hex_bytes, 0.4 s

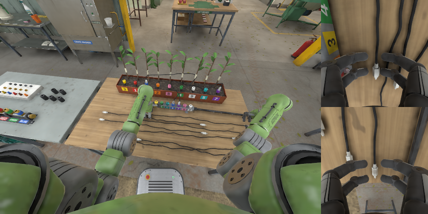R 610 691 335, 1 100 1, 13 -1 99, 24, tips 18 -20 130, 18 20 131, -18 20 131, -18 -20 131. L -91 718 435, 0 100 0, -12 0 -99, 24, tips 18 20 131, 18 -20 130, -18 -20 131, -18 20 131. Base. Head 0 55. Camera 1523, 0 82 57, 100 0 0

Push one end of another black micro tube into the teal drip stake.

81280497D800800800CF08008008008008008008008008008008008008057CD84C80E80485ECF7800800800800800800800800800800800800800800800800800
